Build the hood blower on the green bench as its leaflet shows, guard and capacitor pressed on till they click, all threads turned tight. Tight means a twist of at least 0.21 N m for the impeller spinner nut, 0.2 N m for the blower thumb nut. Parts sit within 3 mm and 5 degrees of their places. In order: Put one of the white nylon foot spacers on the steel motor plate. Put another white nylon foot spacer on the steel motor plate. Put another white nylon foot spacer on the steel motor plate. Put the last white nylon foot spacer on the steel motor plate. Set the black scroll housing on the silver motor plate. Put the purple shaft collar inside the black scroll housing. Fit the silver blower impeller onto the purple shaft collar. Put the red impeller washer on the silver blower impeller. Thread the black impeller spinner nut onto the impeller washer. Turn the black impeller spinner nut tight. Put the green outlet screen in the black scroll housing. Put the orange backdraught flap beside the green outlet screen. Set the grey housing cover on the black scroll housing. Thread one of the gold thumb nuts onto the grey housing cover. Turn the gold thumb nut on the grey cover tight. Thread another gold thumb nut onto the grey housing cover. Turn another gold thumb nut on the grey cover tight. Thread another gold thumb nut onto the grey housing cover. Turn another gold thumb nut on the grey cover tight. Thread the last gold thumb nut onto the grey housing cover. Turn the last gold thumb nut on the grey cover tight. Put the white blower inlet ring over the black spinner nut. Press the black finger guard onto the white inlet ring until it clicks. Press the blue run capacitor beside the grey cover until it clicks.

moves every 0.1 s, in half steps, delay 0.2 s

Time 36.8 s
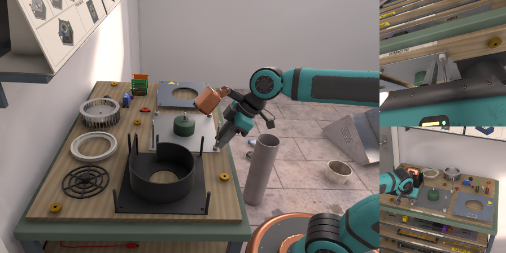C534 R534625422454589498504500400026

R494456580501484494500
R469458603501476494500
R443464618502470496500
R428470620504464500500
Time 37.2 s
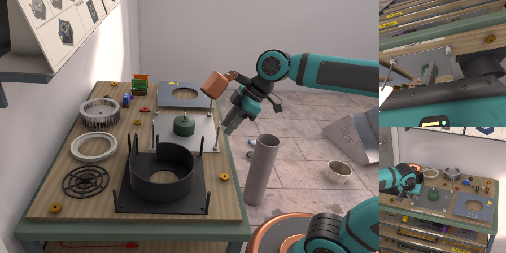C534 R538616429455589497508500400034

R416476616508462505500
R409478614510460508500
R407480610514460510500
R403482608516458511500
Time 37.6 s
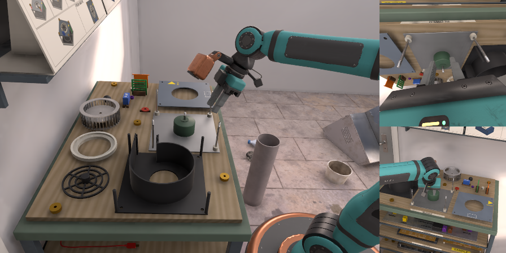C534 R526610449458590489529502404034

R400484607519458511500
R397484607520458513500
R396486605524458511500
R398486604525460510500
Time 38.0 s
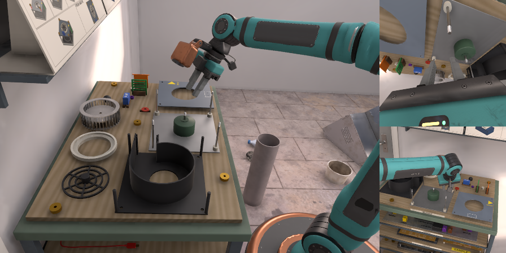C534 R509607469455588486552513415034

R397488602529460508500
R394488602529462505500
R393490600531462499500
R391496597530464495500
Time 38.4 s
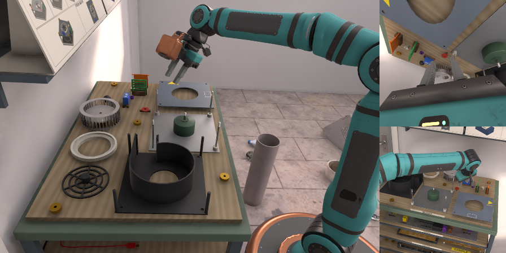C534 R490605488454588487570527434034

R391506589527466487500
R393518581526470481500
R403542563521474474500
R416566540517478468500
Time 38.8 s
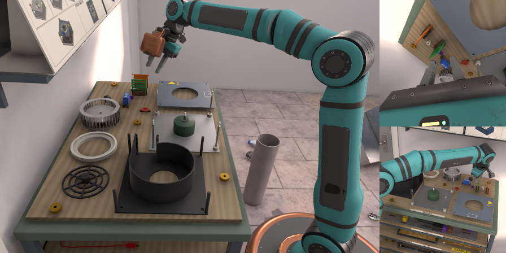C534 R471605505459591493584535457034

R440582517512484464500
R459584503507492462500
R479568497503498467500
R490548495503500475500
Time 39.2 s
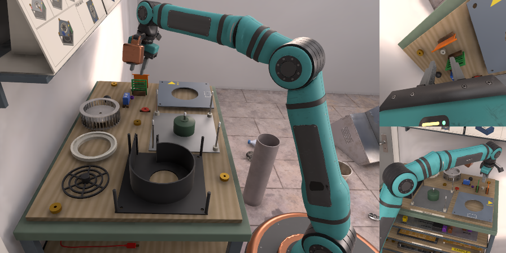C534 R455615515477597498594522474034

R497524495502500484500
hold
hold
R502496499
